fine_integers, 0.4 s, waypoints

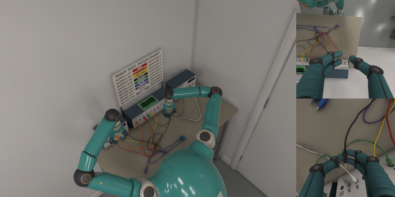R 459 -282 953, 3 -1 -100, 52 85 1, 6, tips 0 -13 144, 12 11 146, -12 10 146. L 350 185 1222, 6 0 -100, -1 100 0, 16, tips 0 17 145, 12 -16 146, -12 -17 147. Base. Camera -342 419 2305, 56 -37 -74, -62 -78 -8
45925,-28234,95302,8414,29944,-39,569,0,-1252,14417,1151,1063,14601,-1151,990,14594,34984,18499,122213,-77,30851,37,1632,0,1724,14546,1151,-1585,14638,-1152,-1651,14681,0,0,0

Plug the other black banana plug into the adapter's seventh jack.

51251,-28799,94875,1250,31029,22,0,0,1218,13036,1152,-925,13681,-1152,-1025,13576,34967,18509,122195,-79,30857,32,1635,0,1734,14553,1151,-1589,14630,-1151,-1606,14614,22,6,1
